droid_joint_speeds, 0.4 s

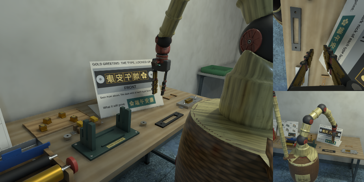R joints 45 26 33 85 0 36 48, 448 -424 918, 0 0 -100, 100 -6 0, 34. Torso joints 292. Base. Camera 95 528 1229, 44 -85 -30, -88 -48 6

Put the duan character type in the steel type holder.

[-0.46, -0.12, 0.04, 0.12, 0.00, -0.05, 0.36, 0.74, 0.000, 0.000, 0.000, 0.000]
